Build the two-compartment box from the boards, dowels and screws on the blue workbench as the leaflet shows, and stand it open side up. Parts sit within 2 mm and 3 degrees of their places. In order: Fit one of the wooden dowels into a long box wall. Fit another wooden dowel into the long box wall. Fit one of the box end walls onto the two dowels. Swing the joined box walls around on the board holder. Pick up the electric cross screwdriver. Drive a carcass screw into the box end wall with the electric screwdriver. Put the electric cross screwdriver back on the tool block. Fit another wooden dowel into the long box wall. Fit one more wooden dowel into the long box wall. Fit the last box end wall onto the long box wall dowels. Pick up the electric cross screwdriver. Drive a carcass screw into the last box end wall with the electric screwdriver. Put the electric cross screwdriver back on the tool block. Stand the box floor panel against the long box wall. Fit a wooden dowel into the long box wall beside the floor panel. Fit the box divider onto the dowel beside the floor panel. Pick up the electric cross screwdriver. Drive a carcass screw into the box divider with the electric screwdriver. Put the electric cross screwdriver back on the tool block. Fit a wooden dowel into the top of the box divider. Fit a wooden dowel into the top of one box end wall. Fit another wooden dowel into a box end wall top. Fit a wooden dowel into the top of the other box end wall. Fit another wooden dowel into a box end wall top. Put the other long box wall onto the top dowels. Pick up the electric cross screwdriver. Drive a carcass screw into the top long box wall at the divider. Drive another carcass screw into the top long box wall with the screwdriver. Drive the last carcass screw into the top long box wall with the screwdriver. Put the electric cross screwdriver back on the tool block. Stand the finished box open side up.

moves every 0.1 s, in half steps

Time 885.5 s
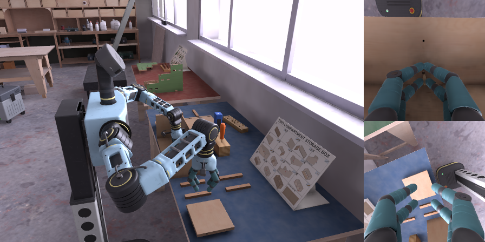C525 R518650442500600501401500510026t518479630i519521631m481521631r481479631e461615394 L493705596508600502478500597000t519505631i519492631m481491632r481510631e428631639

L497504496500500509500
L497508496499500511500
L499508497
L498508499
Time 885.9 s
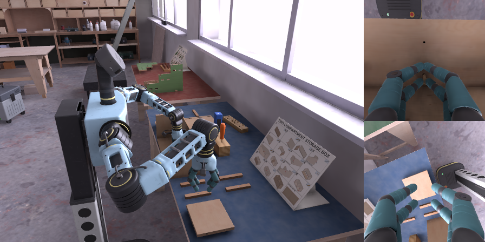C525 R518650442500600501401500510026t518479630i519521631m481521631r481479631e461615394 L492706596503600501478500597000t519505631i519492631m481491632r481510631e430632638

L497508501
hold
hold
Lr500495498
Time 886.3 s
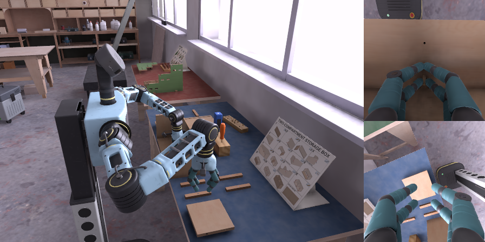C525 R518650442500600501401500510026t518479630i519521631m481521631r481479631e461615394 L492707595503600501478499597000t519505631i519492631m481490632r481510631e430633638

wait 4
Lt500499499i500502498m500506497r500496498
Lt500504500i500498500m500501498r500500499
Lt500508500i500494500m500497499r500504500
Lt500509501i500493501m500495500r500505500
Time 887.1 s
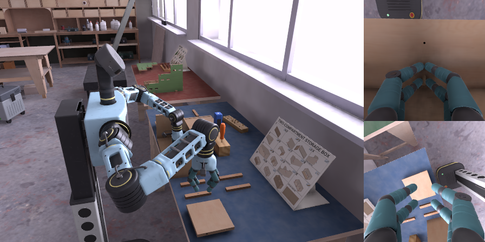C525 R518650442500600501401500510026t518479630i519521631m481521631r481479631e461615394 L492707596503600501478499597003t519509631i519490630m481489631r481511631e430633638

Lm500495500
Lm500497500
Lm500499500
hold
L498496499
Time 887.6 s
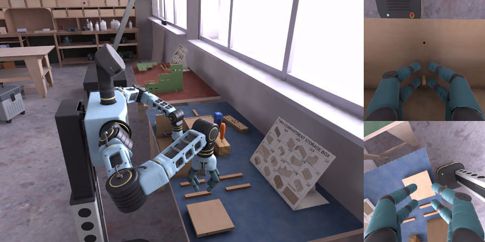C525 R518650442500600501401500510026t518479630i519521631m481521631r481479631e461615394 L492707596503600501478499597014t519515631i519485631m481485631r481515631e430633638

L498488499
L498480499t500494500i500505500m500505500r500496500
L498474499
L497478501t500494500i500505500m500505500r500496500
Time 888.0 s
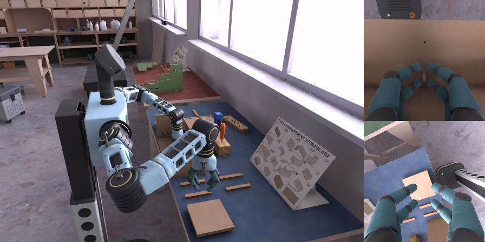C525 R518650442500600501401500510026t518479630i519521631m481521631r481479631e461615394 L492704595503600501478500597007t519511631i519488631m481488631r481512631e430632638

Lt500494500i500505500m500505500r500496500
L497496501t500495500i500505500m500505500r500496500
L498506499i500505500m500505500r500496500
L498512499i500504500m500504500r500496500
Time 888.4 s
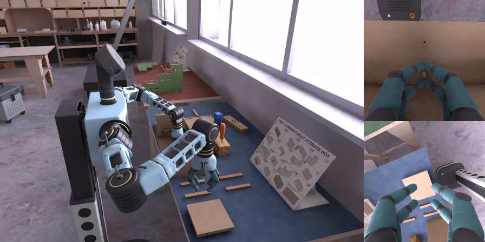C525 R518650442500600501401500510026t518479630i519521631m481521631r481479631e461615394 L492703595503600501478499597000t519506632i519492632m481493631r481508631e430632639

L498516499t500497499i500503499m500502499r500498500
L497516501t500494498i500507497m500506498r500495498
L499518502m500505498
L499520502
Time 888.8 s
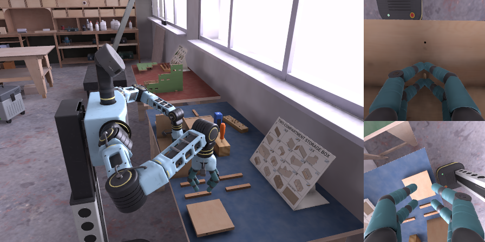C525 R518650442500600501401500510026t518479630i519521631m481521631r481479631e461615394 L492705595503600501478500597000t519505632i519493632m481495631r481507631e430632638

L499522502t500495498
L499520502i500506497m500502499r500497499
Lt500496498m500502499
Lm500502499r500497499
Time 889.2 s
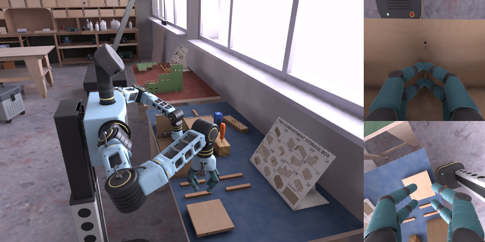C525 R517650442500600501401500510026t518479630i519521631m481521631r481479631e462615394 L492707595504600502478499597000t519505632i519493632m481495630r481509631e430633638

L500514504i500506497r500496498
Lr500494498
Lt500497498i500505498m500506498
L499502502r500494498
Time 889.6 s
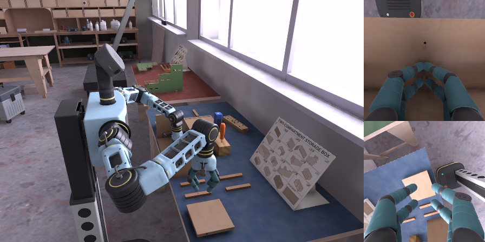C525 R518650442500600501401500510026t518479630i519521631m481521631r481479631e462615394 L493708595504600501478499597000t519505631i519493631m481491631r481510631e430633638

L497484501t500503499i500500498m500502498r500498498
L497464501t500512500i500490499m500493499r500507499
L497454501t500518500i500483500m500487500r500512500
L496456500t500515500m500487500r500513500
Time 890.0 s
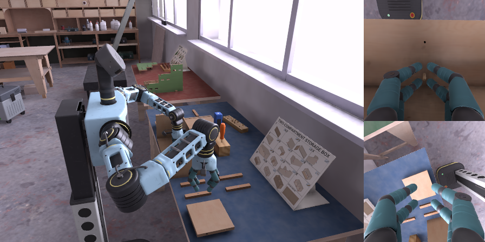C525 R518650442500600501401500510026t518479630i519521631m481521631r481479631e461615394 L493705595503600501478500597008t519512631i519488630m481488631r481513631e430632638

L496470500m500491500r500508500
hold
Li500499500
hold
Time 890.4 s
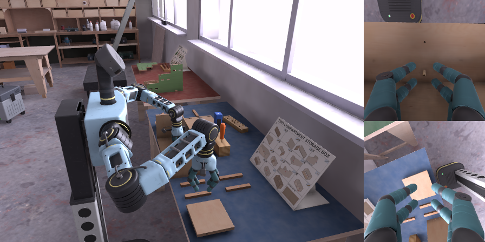C525 R518650442500600501401500510026t518479630i519521631m481521631r481479631e461615394 L492700595503600501478499597032t519524631i519476631m481477631r481523631e429631639

Lt500499500i500501500
hold
hold
R503522506517512507500t500494500i500506500m500506500r500494500 L498464499
R509544512534524514500 L498426499
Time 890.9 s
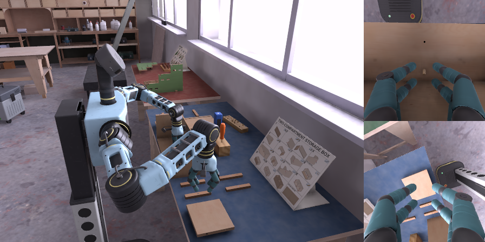C525 R518651443499600502401499512029t518477631i519522631m481522631r481478631e461615394 L492699595503600501478499597030t519523631i519477631m481477631r481523631e429631639

R514560512547536519500 L498380499e499460506
R514562508550542521500 L496354498e498452508
R511556501552546522500 L496338498
R508548498551546523500 L498340495500502500500t500506500i500494500m500494500r500506500
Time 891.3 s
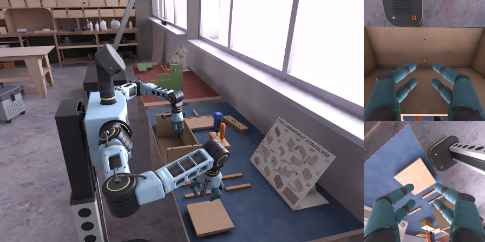C525 R520662445490594533408479532038t518473631i519527631m481527631r481473631e458618393 L492674595504600501478500597031t519523631i519477631m481477631r481523631e428624640

R507536492551546523500 L507362479491516500500t500510500i500490500m500490500r500510500
R506524485551546523500 L518390459483532498500
R509506480552548522500 L530416437473548495500
R515490476550548521500 L535432419469558490500
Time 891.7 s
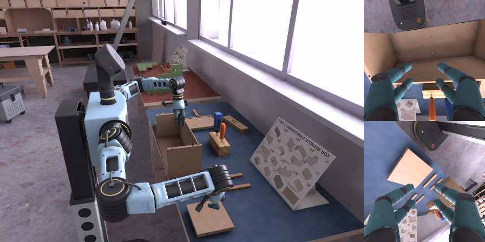C525 R522665443491578561422456545038t518473630i519527631m481527631r481473631e453621392 L496657588505599491495509599049t519533631i519468631m481468631r481532631e433619639

R528486481546550525500 L536442401468566487500
R541494491539552528500 L532450387471568486500
R542524502535550535500 L523464369476570489500
R533558507533548541500 L516484354482572490500
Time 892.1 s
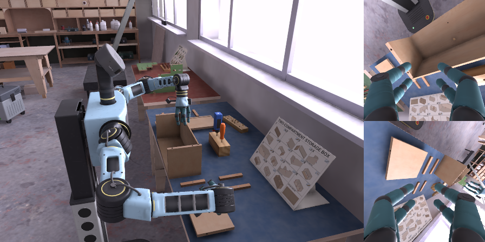C525 R528665443499561579446433551038t518473630i519527631m481527631r481473631e452622392 L501649569504597474534523591050t519533631i519467631m481467631r481533631e444619634

R511592501533544543500 L509504341489572487500e594506435
R490612490535542544500e520498504 L508520336492570482500
R474614477532542538500e512502502 L511532338494566474500
R467606468528540531500e508508502 L519542340495560468500
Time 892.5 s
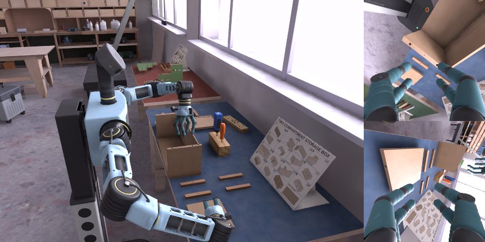C525 R528680442505547588473416546038t518473630i519527631m481527631r481473631e456621393 L503651545502595470565522573050t519533631i519467631m481467631r481533631e460621622

R470582468520534522500e506506501 L532546345493556462500
R477560471513526514500e506502501 L546552349491550459500
R485536482e506500501 L555560357486544458500
Re504500500 L560568364485540460500
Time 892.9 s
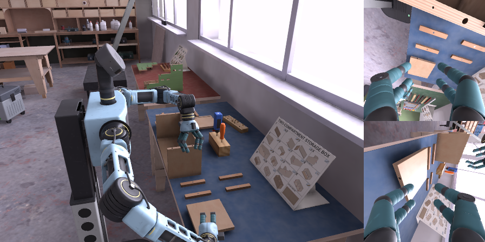C525 R525692436515539591489409541038t518473630i519527631m481527631r481473631e457622393 L511661517512592463588507547050t519533631i519467631m481467631r481533631e471625607

L559582371482534465500
L555594378481530472500
L547608384479524480500
L539616396478520486500
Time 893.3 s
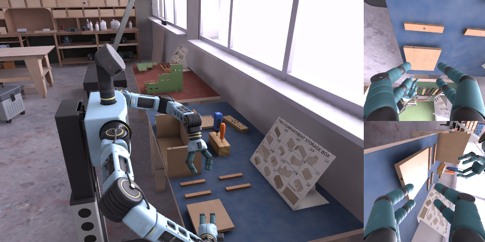C525 R525692436516539591489409541038t518473630i519527631m481527631r481473631e457622393 L519674499516587453595499531050t519533631i519467631m481467631r481533631e475633593

L526614410480514491500
L518606425481508494500
L507586445486504497500
L503564461489502496500
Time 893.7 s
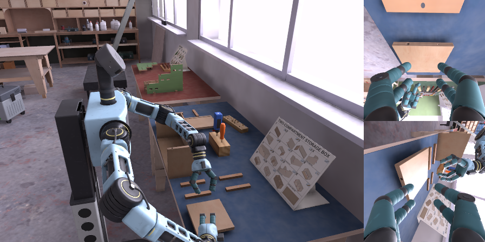C525 R525692436516539591489409541038t518473630i519527631m481527631r481473631e457622393 L523692483514580442597500524050t519533631i519467631m481467631r481533631e474643581

L500538479
hold
hold
hold
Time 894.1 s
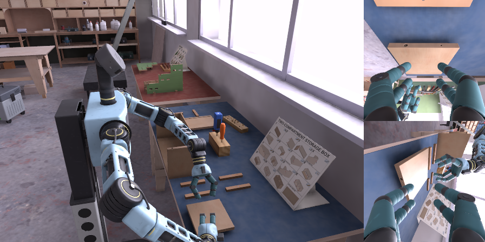C525 R525692436516539591489409541038t518473630i519527631m481527631r481473631e457622393 L524696481515579441597499524050t519533631i519467631m481467631r481533631e473646579

hold
L497500501
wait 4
R497496505
hold
hold
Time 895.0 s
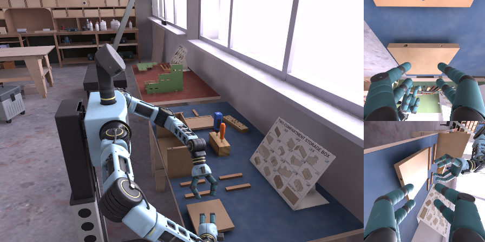C525 R525692437516539591489409541038t518473630i519527631m481527631r481473631e457622393 L524696481516579441597499524050t519533631i519467631m481467631r481533631e473646579

hold
hold
R496496503500502500500 L497518501
L497534501499500502500
L496542500
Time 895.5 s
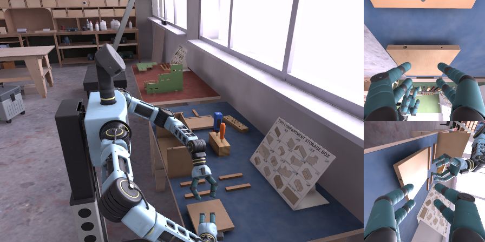C525 R525692437516539591490409541038t518473630i519527631m481527631r481473631e456622393 L524698481515579441597499524050t519533631i519467631m481467631r481533631e473647578

L495536502
L496526503
L496520503
L495516504
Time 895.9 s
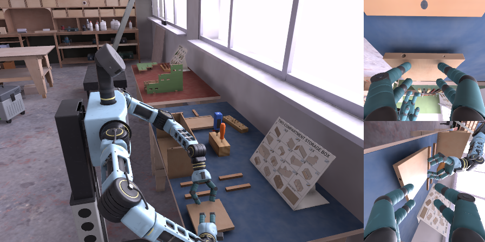C525 R525692437516539591490409541038t518473630i519527631m481527631r481473631e456622393 L524703481515579440597500524050t519533631i519467631m481467631r481533631e472649577

L496512507
L495516509
L495514509
R499498502 L495514509
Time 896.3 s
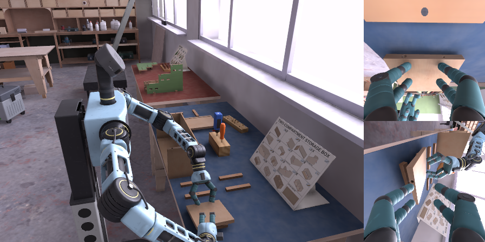C525 R524692437516539591490409541038t518473630i519527631m481527631r481473631e456622393 L523705482515579440597500524050t518533631i519467631m481467631r481533631e471650577

L495512509
L496510507
hold
hold
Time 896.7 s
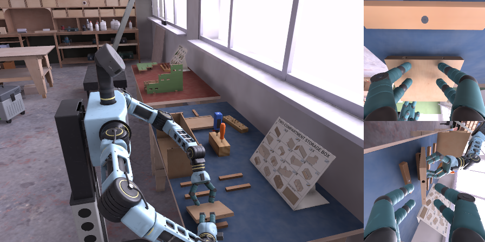C525 R524692437516539591490409541038t518473630i519527631m481527631r481473631e456622393 L523706483515579440597500524050t518533631i519467631m481467631r481533631e471651578

hold
Lt500500501
hold
hold
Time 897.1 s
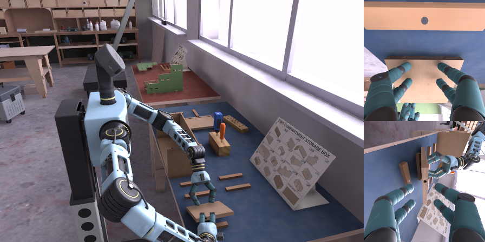C525 R524692437516539591490409541038t518473630i519527631m481527631r481473631e456622393 L523707483515579441597500524050t518533631i519467631m481467631r481533631e471651578

R492508523497498501500t500501500i500498500m500498500r500501500
R487520545496498500500t500505500i500492499m500492499r500507499
R483528561494498499500t500519494i500471489m500471489r500529489 Lt501500500
R482528563t500507498i500488497m500488497r500512497
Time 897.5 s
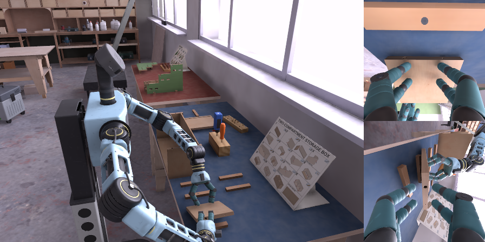C525 R523694442516541590489410542021t518480629i519517629m481517629r481482629e457622393 L523707483515579441597500524050t518533631i519467631m481467631r481533631e471651578

R481528560497500501500t500495502i500508502m500508502r500493502
R482528558t500489504i500518506
R484528555t500493502i500515504
R486522547i500506501
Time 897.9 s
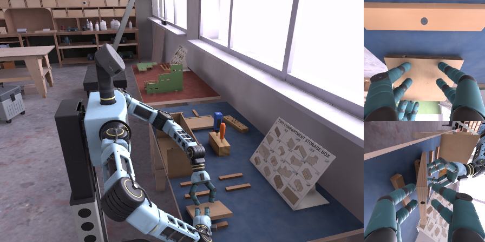C525 R521699452515542590490410543033t518475631i519524631m481523631r481477630e459622394 L523706483515579441597499524050t519533631i519467631m481467631r481533631e471651578

R490514531t500499500i500501500
Lt500499500
Rt500501500 Lt499499500
hold
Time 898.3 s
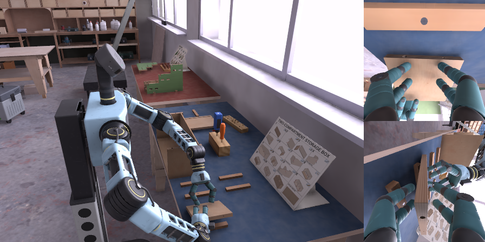C525 R520701456515542590490411544035t518475631i519526631m481525631r481475631e460622394 L523706483515579441597500524050t518533631i519467631m481467631r481533631e471651578

hold
hold
hold
R498500499
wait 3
Rt500505500i500495500m500495500r500504500
hold
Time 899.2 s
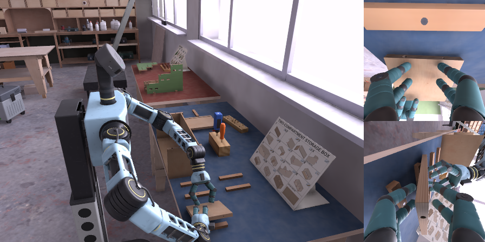C525 R520701456515542590490411543030t518478631i519524631m481523631r481477631e460622394 L523706483515579441597500524050t518533631i519467631m481467631r481533631e471651578

Rt500505500i500495500m500495500r500504500 Lt500500499
Rt500505500i500495500m500495500r500504500
Rt500505500i500495500m500495500r500504500
Rt500505500i500495500m500495500r500504500 L498502499498498499500
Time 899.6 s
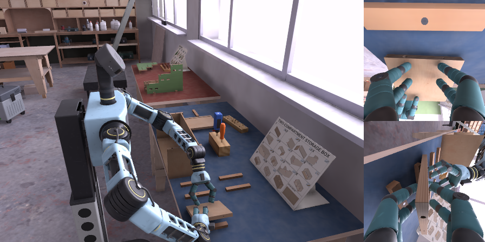C525 R520701455515542590490411543018t518484631i519518631m481517631r481482631e460622394 L523707483515579441597500524050t518533630i519467631m481467631r481533631e471651578

R499498502t500505500i500495500m500495500r500504500 Lt500500501
Rt500501500i500495500m500495500r500504500
Rt500499500i500495500m500495500r500504500
Ri500500501m500501500r500504501 Li500499501
Rt500511496i500487495m500487495r500513495
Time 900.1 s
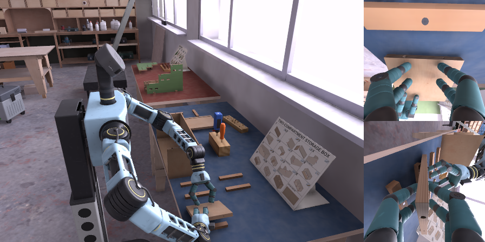C525 R520701456515542590490411544013t518484631i519514632m481514631r481485631e460622394 L523706483515579440597500525050t518533631i519467631m481467631r481533631e471651578

Rt500529484i500463474m500463474r500537475
Rt500539470i500450448m500450448r500549449
Rt500541466i500450440m500450440r500550442 Lt501501500
Rt500540467
Rr500549443
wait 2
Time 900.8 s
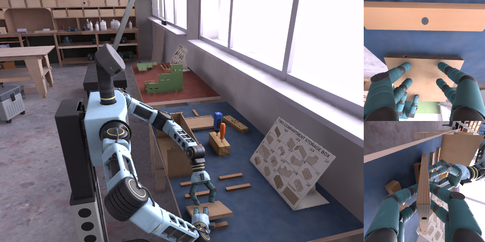C525 R520701456515542590490410543007t518488630i519511630m481511630r481488630e460622394 L523706483515579440597500525050t519533631i519467631m481467631r481533631e471651578

L496470511
L493434526503502499500t500494500i500506500m500506500r500494500
L492392548513508498500t499488500i500512500m500512500r500488500
R497492501 L490370568527518496500t499488500i500513499m500512500r500488500
